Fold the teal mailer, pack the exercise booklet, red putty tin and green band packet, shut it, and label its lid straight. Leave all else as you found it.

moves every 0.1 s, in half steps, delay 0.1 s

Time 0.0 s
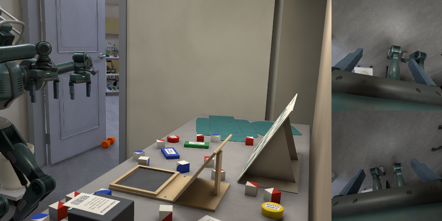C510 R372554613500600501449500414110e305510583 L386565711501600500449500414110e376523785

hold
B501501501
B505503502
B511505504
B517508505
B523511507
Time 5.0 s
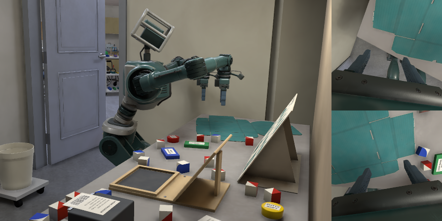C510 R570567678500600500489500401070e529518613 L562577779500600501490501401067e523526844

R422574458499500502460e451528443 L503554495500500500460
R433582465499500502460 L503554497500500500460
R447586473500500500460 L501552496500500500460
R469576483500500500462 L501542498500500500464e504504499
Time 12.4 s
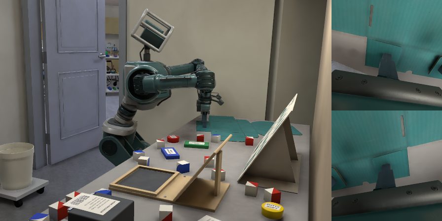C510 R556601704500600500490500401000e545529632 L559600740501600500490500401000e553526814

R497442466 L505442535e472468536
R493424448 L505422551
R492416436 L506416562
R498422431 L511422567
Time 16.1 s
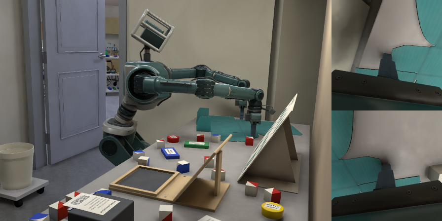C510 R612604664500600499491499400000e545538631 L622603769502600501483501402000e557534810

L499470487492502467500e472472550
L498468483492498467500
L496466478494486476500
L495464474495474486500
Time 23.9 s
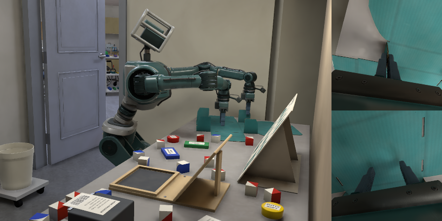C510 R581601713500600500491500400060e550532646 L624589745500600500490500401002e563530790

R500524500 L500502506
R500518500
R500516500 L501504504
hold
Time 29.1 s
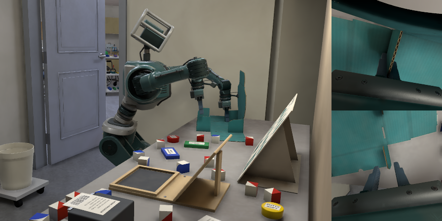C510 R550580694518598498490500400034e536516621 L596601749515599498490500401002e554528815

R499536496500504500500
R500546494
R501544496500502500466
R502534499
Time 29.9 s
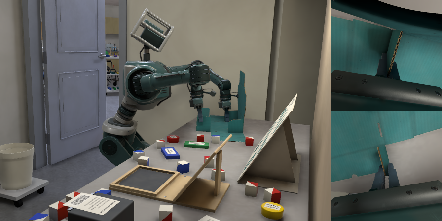C510 R550591693518598497488500401003e537522621 L596601749514599498490500400002e554528814

R501502496
hold
R503504497
R503504497499500502500
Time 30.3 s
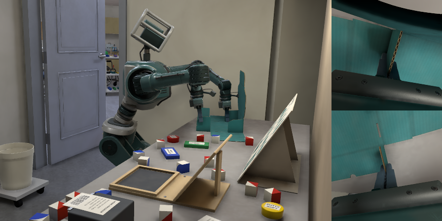C510 R550591692518598498488500401002e537522620 L596601749514599498490500400002e554528814

hold
hold
hold
R513494497498500501506
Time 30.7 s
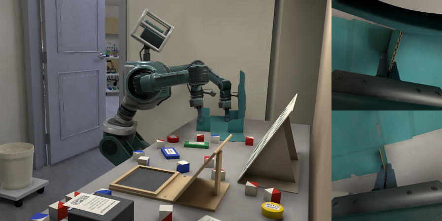C510 R550591692518598499489501401002e537522620 L596601749514599498490500400002e554528814

R526486495
R536480495
R538482498500502500500e497488497 L499516502502502501500
R537486500503502511500e499494502
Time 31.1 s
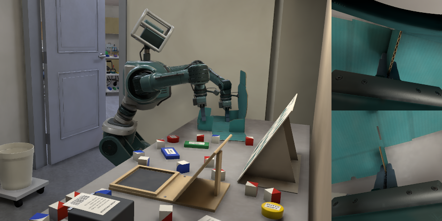C510 R555588691515599497489499401003e536521620 L597601749514599498492499400002e554528815

R533490501506502524506
R531492500506502533500 L496516501
R531494500505502535500
R531496502505502535500
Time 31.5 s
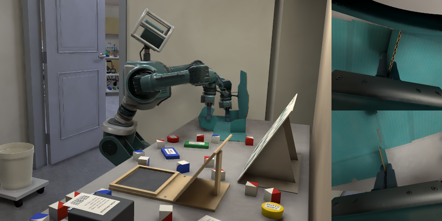C510 R560587690492600500489499401003e538523621 L597602749515599499492500400002e554528814

R529500501507502535500
R531504502506502533500
R531508500505502526500
R535514499505502514500
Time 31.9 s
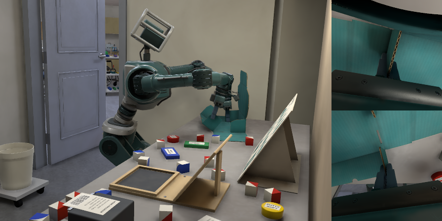C510 R565586690468595503490499401003e542528626 L597602749515599499492500400002e554528814

R540520498
R541526501501504498500
R539530500
R535534501
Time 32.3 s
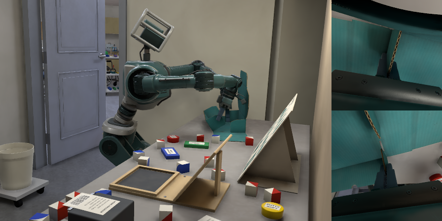C510 R573589689465594503489500401004e544530630 L597602749515599499492500400002e554528814

R531538500501502498500
R516536502501502502500
R501536504500502506500
R490538506501502511500
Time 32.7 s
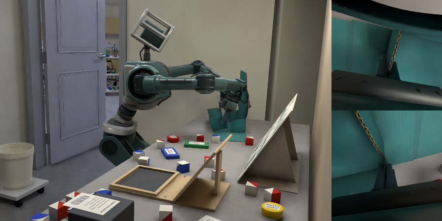C510 R576594689464593504489500401003e546534632 L597601749514599498491500400002e554528814

R486542505501502513500e506520510
R487546503500500515500
R487544503500500515500
R487542503
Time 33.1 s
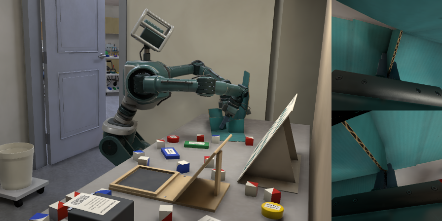C510 R575599689455589506488500401003e547537635 L596601749514599498490500400002e554528814

R489540501
R489534501
R487530501500500506500
R487528501
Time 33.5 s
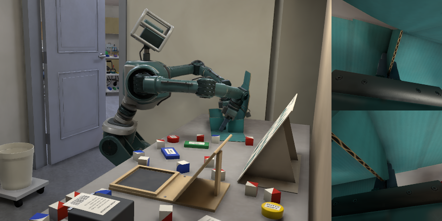C510 R575601689457590505488500401003e547538635 L596602749515599498490500400002e554528814

hold
R487526501500500508508 L498514501501500502514
L498504501
L498488501
L493448496
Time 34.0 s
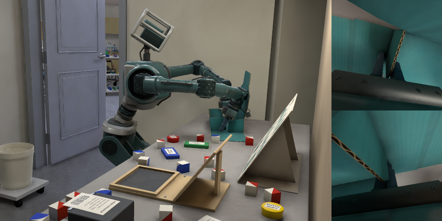C510 R575601689457590505488500401003e547538635 L596601749514599499490500400016e554528815

L490406499
L488390507
L488398522499500502497e473454522
L491430556500500506500
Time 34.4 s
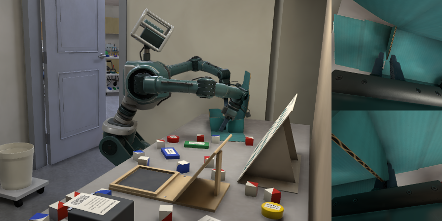C510 R575602689457590505488500401003e547538635 L593580751514599499490500401016e549519818

L497464588502500509500
L500488608501500511497
L501498610500500508500
L503502613500500508497e450516555
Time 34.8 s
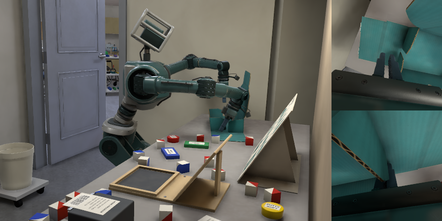C510 R575602689457590505488500401003e547538635 L593575772508600499490500401010e540521831

L501508610502500509500e455514546
L501528598502502509497e463520536
L501556581502502509500e474526526
L502586548502500507500
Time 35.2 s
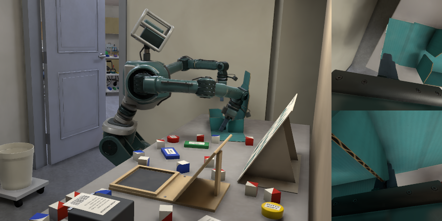C510 R575602689457590505488500401003e547538635 L593581792502600499489499401000e532525839

L501600519
L499588502
L501562498
L501544498
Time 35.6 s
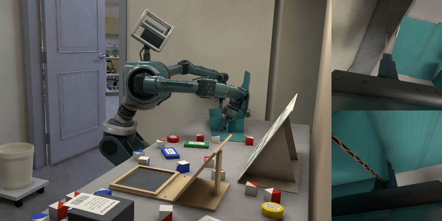C510 R575602689457590505488500401003e547538635 L593598795500600500489500401000e533531839

L500532500
L502522501
L502518499
hold
